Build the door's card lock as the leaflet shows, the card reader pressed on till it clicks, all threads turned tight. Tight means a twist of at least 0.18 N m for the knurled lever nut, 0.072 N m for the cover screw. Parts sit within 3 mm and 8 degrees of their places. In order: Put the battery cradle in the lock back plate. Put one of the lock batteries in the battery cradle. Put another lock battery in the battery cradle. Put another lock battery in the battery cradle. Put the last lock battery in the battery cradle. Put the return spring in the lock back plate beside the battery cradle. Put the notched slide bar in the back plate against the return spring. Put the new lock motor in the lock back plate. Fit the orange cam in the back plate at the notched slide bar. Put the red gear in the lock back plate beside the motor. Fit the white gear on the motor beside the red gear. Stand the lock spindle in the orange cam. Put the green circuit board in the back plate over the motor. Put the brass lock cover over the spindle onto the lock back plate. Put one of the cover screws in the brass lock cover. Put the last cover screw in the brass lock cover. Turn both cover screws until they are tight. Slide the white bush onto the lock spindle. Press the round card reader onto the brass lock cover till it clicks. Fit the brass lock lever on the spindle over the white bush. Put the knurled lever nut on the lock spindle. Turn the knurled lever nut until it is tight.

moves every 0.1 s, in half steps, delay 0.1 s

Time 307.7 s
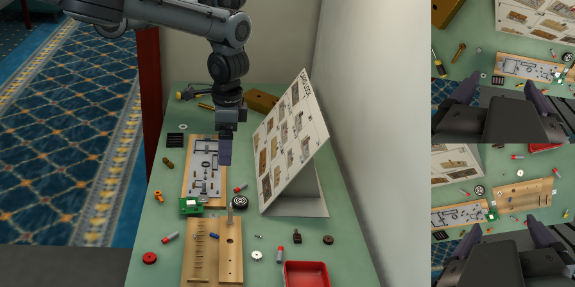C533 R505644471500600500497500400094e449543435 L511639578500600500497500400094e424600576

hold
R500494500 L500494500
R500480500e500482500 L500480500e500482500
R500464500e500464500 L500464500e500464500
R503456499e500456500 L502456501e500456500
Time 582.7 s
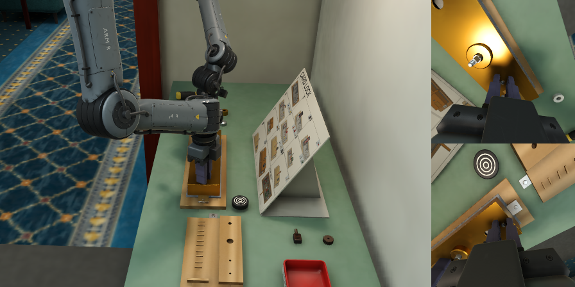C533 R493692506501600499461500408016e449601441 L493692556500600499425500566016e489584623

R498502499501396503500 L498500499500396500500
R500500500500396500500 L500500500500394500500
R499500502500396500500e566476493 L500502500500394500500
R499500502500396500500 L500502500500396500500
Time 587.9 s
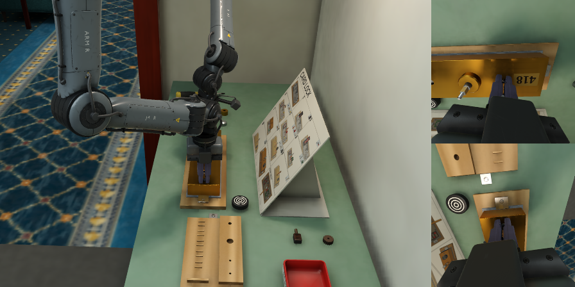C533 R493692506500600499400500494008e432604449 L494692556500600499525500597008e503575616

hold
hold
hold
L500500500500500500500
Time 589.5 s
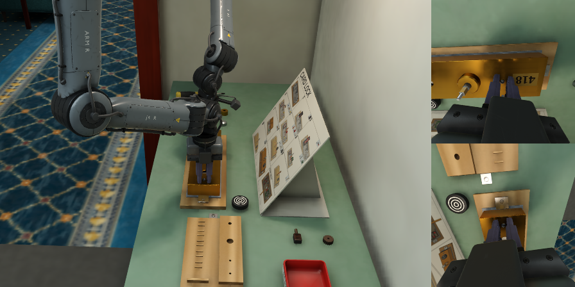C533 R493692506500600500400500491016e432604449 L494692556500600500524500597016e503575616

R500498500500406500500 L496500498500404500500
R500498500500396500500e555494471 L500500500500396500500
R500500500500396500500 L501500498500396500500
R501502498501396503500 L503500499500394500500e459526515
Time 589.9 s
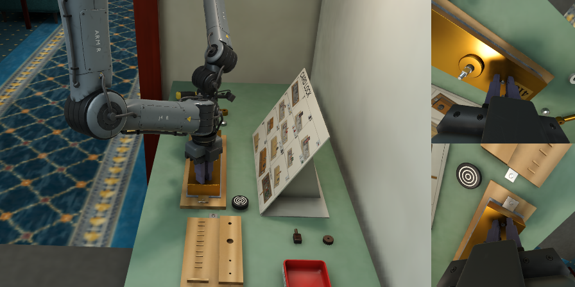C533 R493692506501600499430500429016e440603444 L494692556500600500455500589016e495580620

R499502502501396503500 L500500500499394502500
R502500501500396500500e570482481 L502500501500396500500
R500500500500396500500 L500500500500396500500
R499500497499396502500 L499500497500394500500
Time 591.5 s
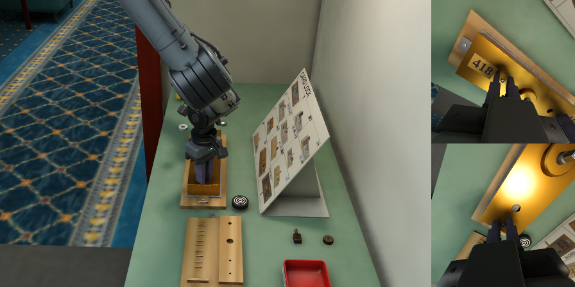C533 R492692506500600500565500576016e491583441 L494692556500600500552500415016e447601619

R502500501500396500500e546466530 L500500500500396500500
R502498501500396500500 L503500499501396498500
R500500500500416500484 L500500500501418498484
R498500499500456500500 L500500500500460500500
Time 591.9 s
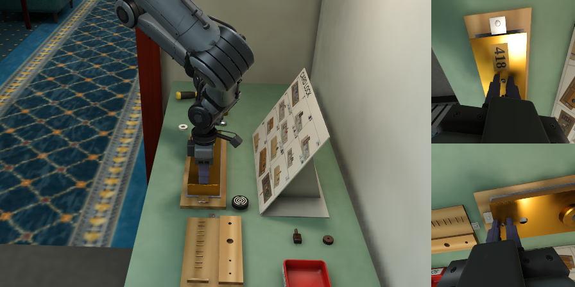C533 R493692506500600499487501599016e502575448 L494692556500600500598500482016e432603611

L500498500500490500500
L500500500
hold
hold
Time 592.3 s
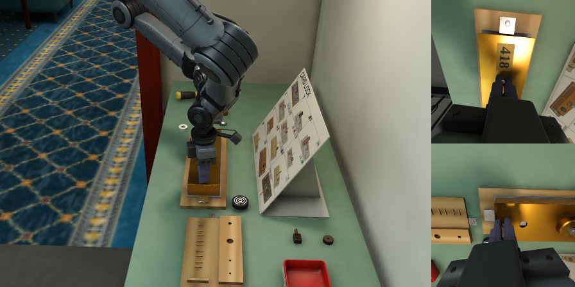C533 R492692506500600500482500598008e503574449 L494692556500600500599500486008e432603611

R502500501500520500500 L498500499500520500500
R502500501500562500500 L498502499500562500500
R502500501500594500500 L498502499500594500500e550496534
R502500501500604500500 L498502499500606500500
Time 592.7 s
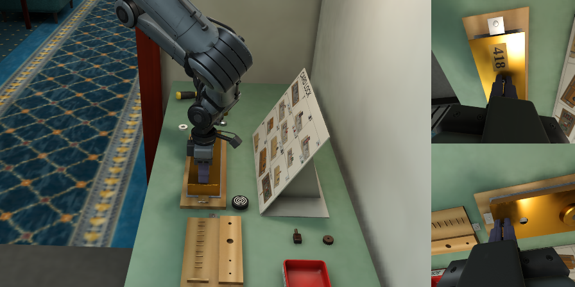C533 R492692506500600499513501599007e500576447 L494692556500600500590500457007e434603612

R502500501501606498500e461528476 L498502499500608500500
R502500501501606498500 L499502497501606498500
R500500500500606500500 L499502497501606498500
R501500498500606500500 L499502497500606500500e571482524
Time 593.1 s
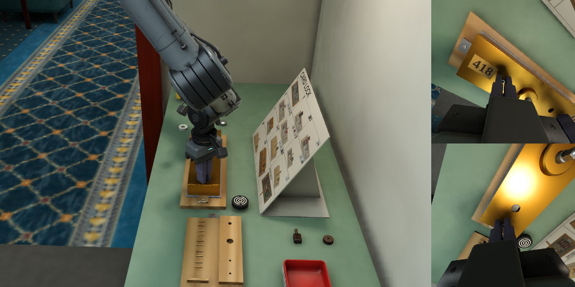C533 R492692507500600499580500559007e491583441 L494692556501600500531500405007e448601620

R501500498500604500500 L499502497500606500500
R501500498501604498500 L499502497500606500500
R501500498501606498500e452526489 L499502497500604500500
R501500498500604500500 L499502497500604500500
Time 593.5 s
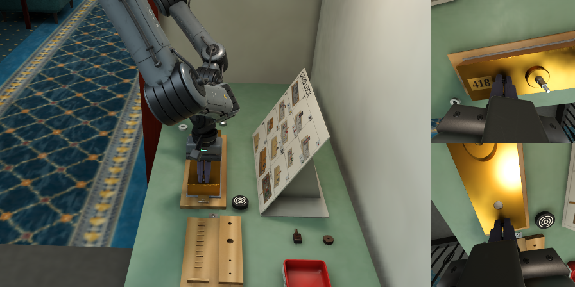C533 R493692507500600500599500483007e480590438 L494692556501600500453500412007e462596624

R501500498500604500500 L499502497500604500500
R498500499500606500500 L499502497500604500500e560474501
R498500499500604500500 L499502497500604500500
R498500499500604500500 L497502496500604500500
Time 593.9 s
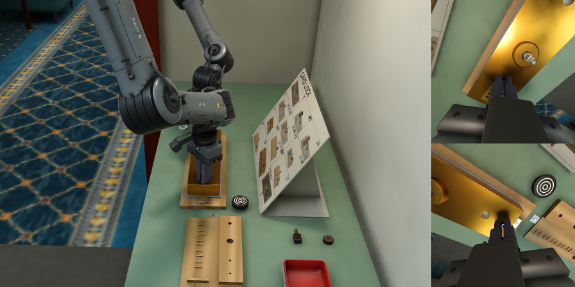C533 R493692506500600500556500417007e468595437 L494692556500600500404500472007e475591625

R498500499500604500500e442520509 L497502496500604500500
R498500499500604500500 L497502496500606500500
R498500499500604500500 L497502496500606500500
R498500499500604500500 L497502496500604500500
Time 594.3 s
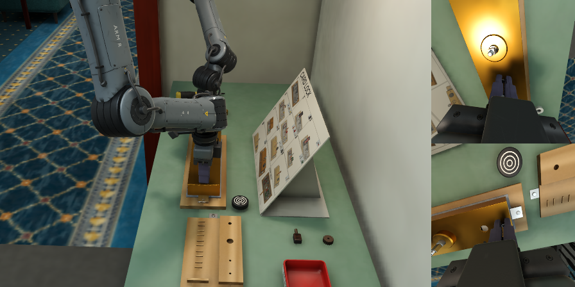C533 R493692506500600500480500402007e454600440 L494692556500600500413500550007e486586624

R498500499500604500500e440514521 L497502496500604500500e550472480
R499500502500604500500 L497502496500606500500
R499500502500604500500 L496502498500606500500
R499500502500604500500 L496502498500604500500
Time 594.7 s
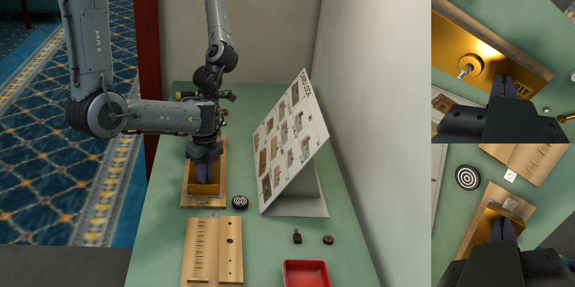C533 R493692506500600499415500447007e440603445 L494692556500600500476500597007e497580620

R500500500501584498500 L496502498500584500500
R500500500501542498500 L496502498500542500500
L496502498500512500500
R500500500500500500500
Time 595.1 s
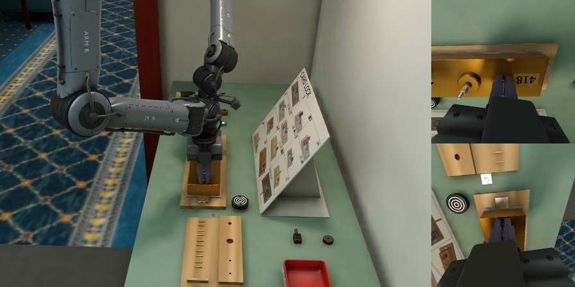C533 R493692506500600500400500493007e431604449 L494692556501600500524500597007e503575616

hold
hold
L500500500500500500500
hold
hold
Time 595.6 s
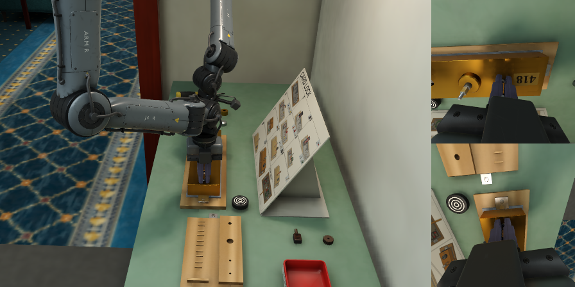C533 R493692506500600500400500493007e431604450 L494692556501600500526500597007e503575616

hold
R500500500500500500510 L500500500500498500510
R500500500500500500508 L500500500500498500508
hold
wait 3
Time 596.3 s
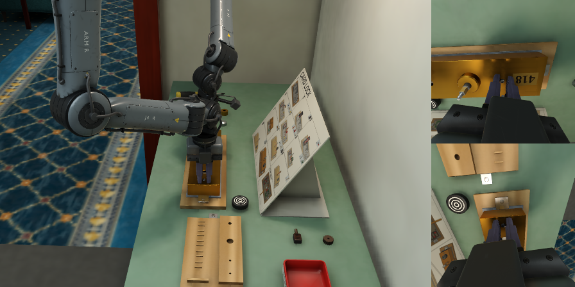C533 R493692506500600500400500493015e431604450 L494692557501600500526500597015e503575616

R499500502500486500500 L500500496499484502500
R499500502500446500500 L497500496499444502500
R500500500500410500500 L496500498500410500500
R502498501500398500500e554494473 L498500499500396500500
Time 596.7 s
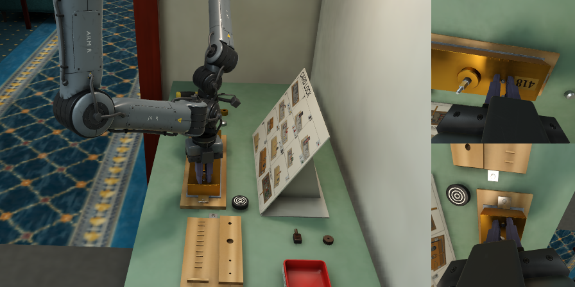C533 R493692506501600500410500456015e436604447 L494692556500600500487500599015e498578619

R500500500500396500500 L501500498500394500500
R501500498499396502500 L503500499500394500500
R498500499499396502500e563488482 L500500500500396500500e459524515
R502500501501396503500 L499500502500396500500
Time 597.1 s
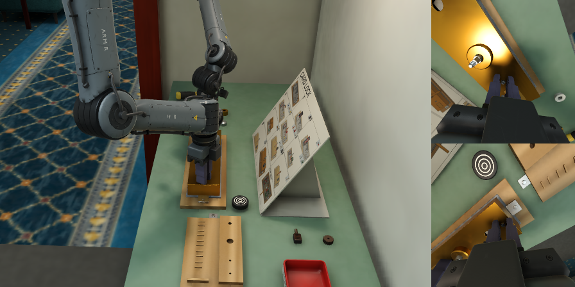C533 R493692506501600499459500409015e445602442 L494692556500600500426500567015e491583622

R502500501501396503500 L503500499500396500500
R500500500500396500500e568480485 L500500500499394502500
R499500502500396500500 L500500500500394500500
R502500501500396500500 L500500500500396500500
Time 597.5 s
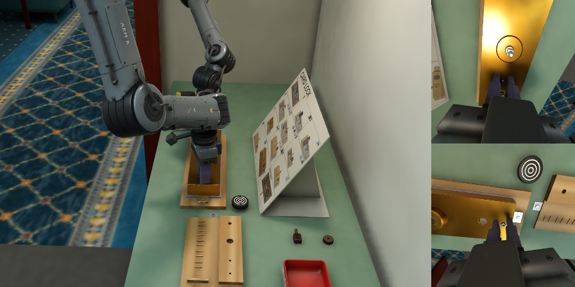C533 R493692506501600500538499407015e460598438 L494692556500600500400500493015e480589625

R500500500499396502500 L498500499500396500500e451522500
R498500499499396502500 L500500500500396500500
R501500503502396501500e559472503 L503500499500396500500
R499500502502396501500 L500502500500394500500
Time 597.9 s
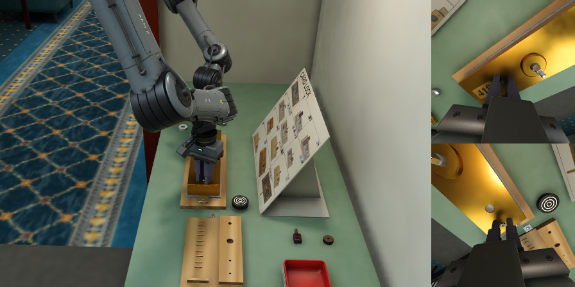C533 R493692506500600499593500463015e473593437 L494692556500600500435500424015e469594625

R500498500500396500500 L500500500500396500500
R499500502500396500500 L500500500500396500500
R500500500500396500500 L500500500500396500500e439516483
R501500498500396500500 L498500499500396500500
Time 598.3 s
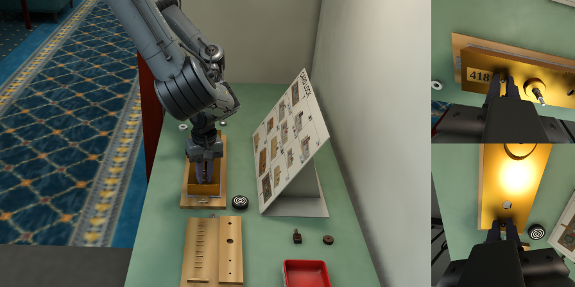C533 R493692507500600500592500540015e485587439 L494692556500600500510500401015e455599622

R500500500500396500500e551468523 L501500498500396500500
R499500502499394502500 L498500499500396500500
R500498500500396500500 L502498501501396498500
R500500500500396500500 L500500500501396498500e451502473
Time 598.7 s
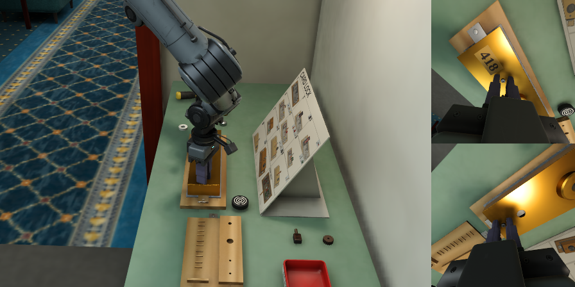C533 R493692507500600500534500594015e496580443 L494692556500600500579500438015e440603616

R499500497500408500484 L499500497500410500485
R502500501500448500500 L502500501500450500500
hold
L500500500501500498500
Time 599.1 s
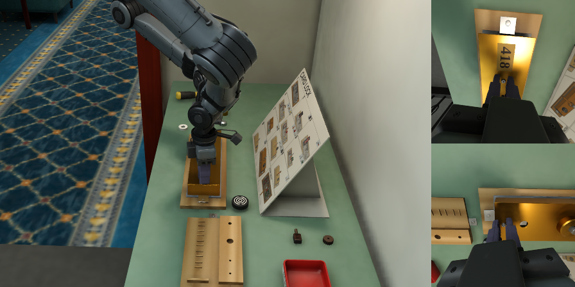C533 R492692506500600500482500598008e502575448 L494692556500600500599500486015e431603610

hold
hold
hold
hold
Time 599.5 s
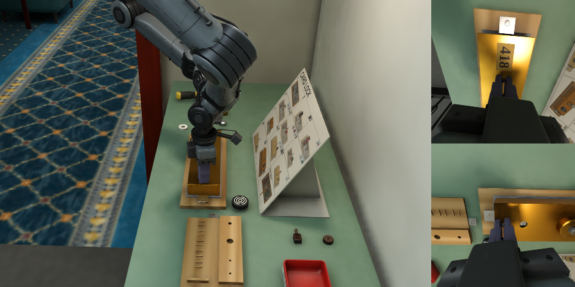C533 R492692506500600500482500598008e502575448 L494692556500600500599500486008e432603611

R500500500500514500500 L497500501500514500500
R500500500500552500500 L498500499500554500500
R502500501500588500500 L498500499500590500500e546496530
R502500501500604500500 L500500500500602500500
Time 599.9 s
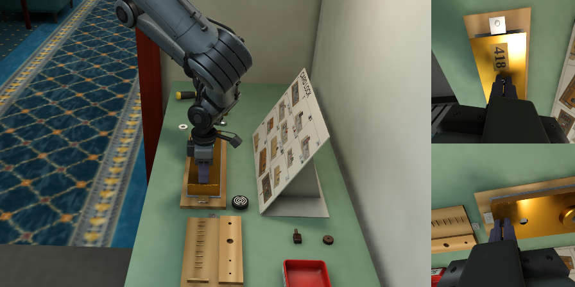C533 R492692506500600500509500600008e500576446 L494692556500600500592499460007e434603613

R502500501500606500500e461530476 L500500500500604500500
R500500500500604500500 L500500500500606500500e567488531
R500500500500604500500 L501500498500606500500
R500500500500606500500 L501500498501604498500
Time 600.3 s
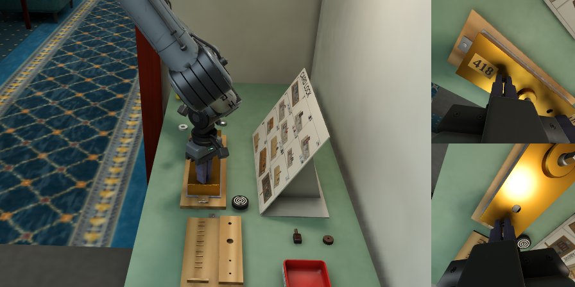C533 R493692507500600500578500563008e491583441 L494692556500600499534500406007e447601620

R501500498500604500500 L501500498501602498500
R501500498500604500500 L501500498500604500500e570478517
R501500498500604500500 L499500497500604500500
R501500498500604500500e453526496 L500500496500604500500
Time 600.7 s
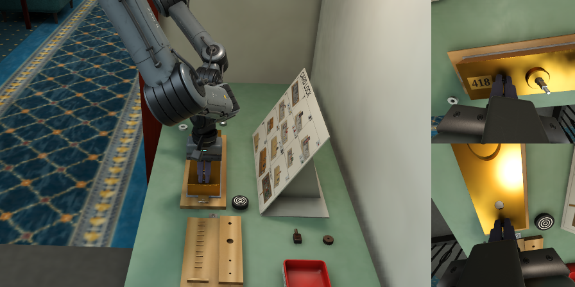C533 R493692507500600500599500487008e480590438 L494692556500600500456500410007e462597624

R501500498498604499500 L500500496500604500500
R500500500498606499500 L500500496500604500500
R498500499500606500500 L500500496498604499500
R498500499500604500500e442520504 L498500495498604499500e555472496
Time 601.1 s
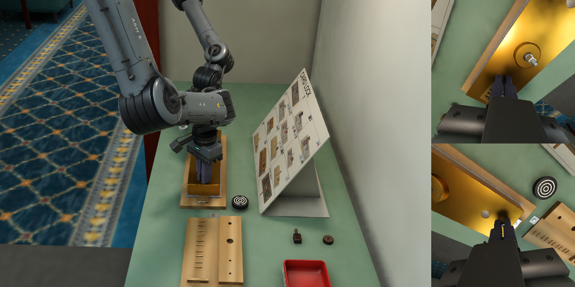C533 R493692506500600499559500419008e468596438 L494692556500600500405500468007e474592625

R498500499500604500500 L498500495500604500500
R498500499500604500500 L498500495500606500500
R498500499501604498500 L498500495500606500500
R498500499501604498500e437516518 L497500496500604500500
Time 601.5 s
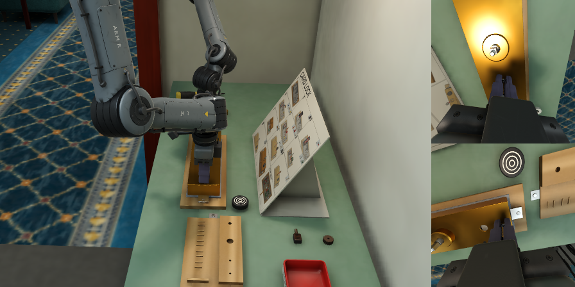C533 R493692506500600499483499401008e454600440 L494692556500600500412500547007e486586624

R498500499500604500500 L496500496498604499500
R500500500502604501500 L496500496499604502500
R500500500502604501500e445508526 L496500496499606502500e547470474
R500500500500604500500 L495500497500606500500
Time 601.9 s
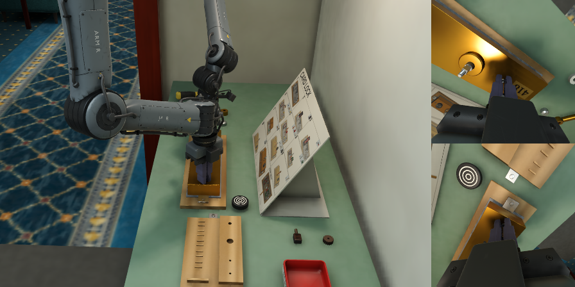C533 R493692506500600500418500443008e440603445 L494692556500600500471500596007e496580620

R500500500500592500500 L495500497500592500500
R500500500500552500500 L496500498499550502500
L496500498499516502500
hold
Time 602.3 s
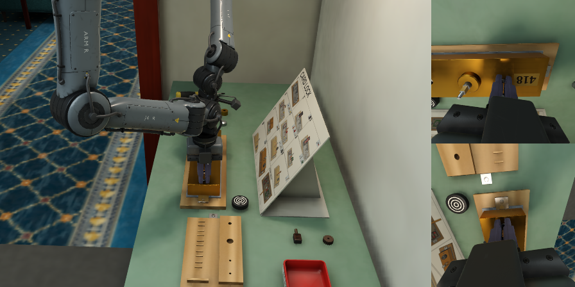C533 R493692506500600500400500493008e431604450 L494692556500600500524500597007e503575616

hold
R500500500500498500510 L496500500500498500510
R500500500500498500508 L496500500500498500508
hold
hold
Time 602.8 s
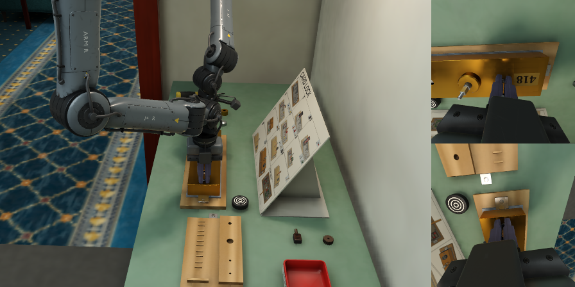C533 R493692506500600500400500493008e431604450 L494692556501600499525500597007e503575616

L496502498
hold
hold
hold
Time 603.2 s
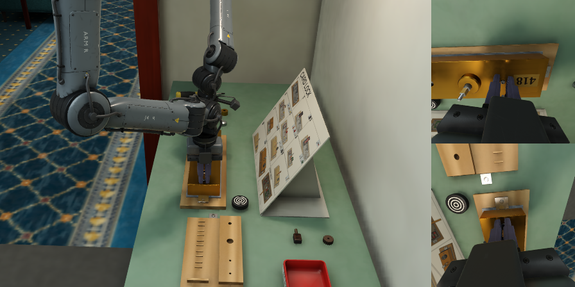C533 R493692506500600500400500493008e431604450 L494692556500600500525500597015e503575616

R499500502500486500500 L500500500500486500500
R499500502500446500500 L500498500500446500500
R500498500500410500500e546496471 L500498500500410500500e467522521
R502498501500398500500 L500500500500396500500
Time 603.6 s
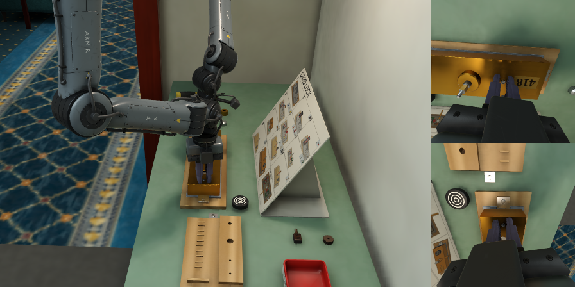C533 R492692506500600500403500475016e433604449 L494692556500600500507500600015e501577617

R501500498500396500500 L503500499500396500500
R497502501502394501500e562488475 L499500502499396502500
R500500500500396500500 L500500500499394502500
R503500499500396500500 L503500499500394500500
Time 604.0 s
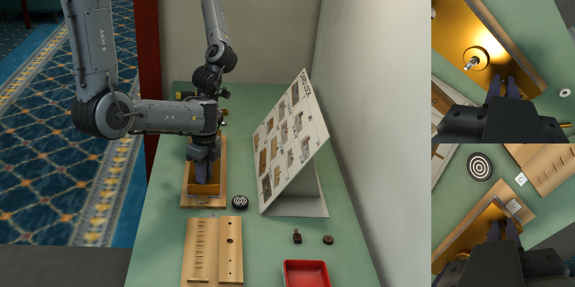C533 R492692506500600500450500413016e446602442 L494692556500600499434500575015e491583622

R499500502499396502500 L500502500500396500500e458526508
R500500500499396502500 L498502499500396500500
R502500501499396502500e569476492 L502500501500396500500
R498500499499396502500 L500500500500396500500
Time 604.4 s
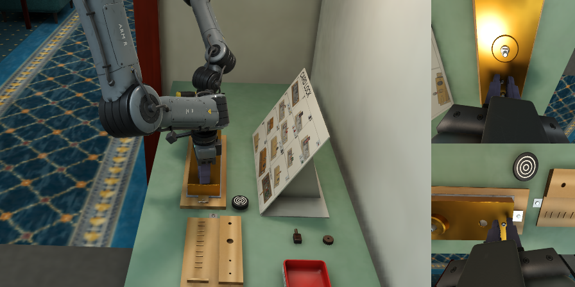C533 R493692507501600500528500404016e460599438 L494692556500600500400500504015e481589625

R500500500500396500500 L500500500500394500500
R500500500502396501500 L498500499500394500500
R500500500499396502500 L500500500500396500500e446522495
R500500500500396500500 L502500501500396500500
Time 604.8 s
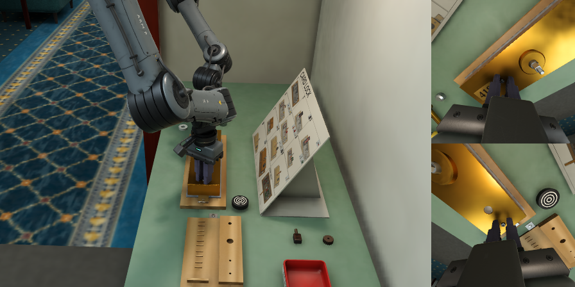C533 R493692506500600500588500453016e473593437 L494692556500600500428500430015e469594625

R501500503500396500500e555470510 L502500501500396500500
R500500500500396500500 L497500496500396500500
R500498500499394502500 L500500500500396500500
R498500499499394502500 L500500500500396500500e438516480
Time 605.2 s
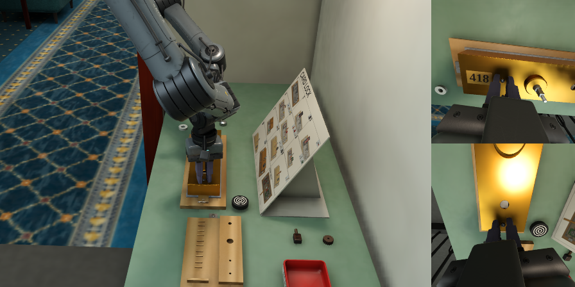C533 R493692506501600500595499531016e485587439 L494692556500600500500500400015e456599622

R499500502500396500500 L500500500500396500500
R502500501500396500500 L501500498500396500500
R500500500500396500500e546466528 L498500499500396500500
R500500500500396500500 L500500500501396498500
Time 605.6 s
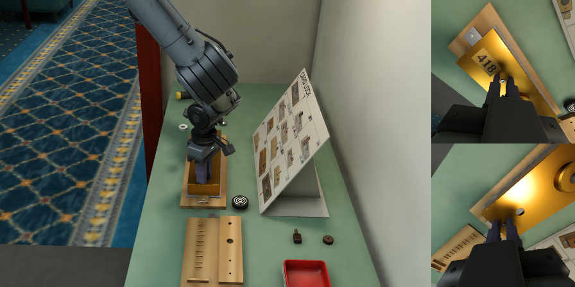C533 R493692506500600499534500594016e498578445 L494692556499600500579500438015e438603614

R500498500499408502484 L502500501501408498485e462502478
R498500499499448502500 L500500500500450500500
R500500500 L502498501501486498500
hold
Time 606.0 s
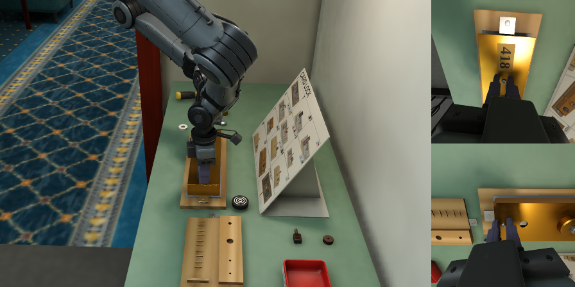C533 R492692506500600499483501598010e503574449 L494692556499600500599500486013e432603611

hold
hold
R502500501500514500500 L498500499500516500500
R502500501500554500500 L498500499500556500500
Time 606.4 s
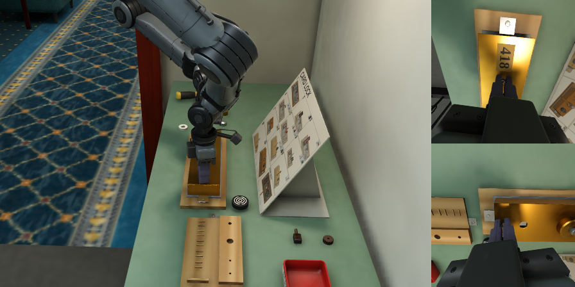C533 R492692506500600499484501599007e502575448 L494692556501600500599499486007e433603612

R502500501500590500500 L498500499500590500500
R502500501501602498500 L499500497500604500500e556494530
R502500501501604498500 L499500497500606500500
R502500501500606500500e460528478 L499500497500604500500e566488529
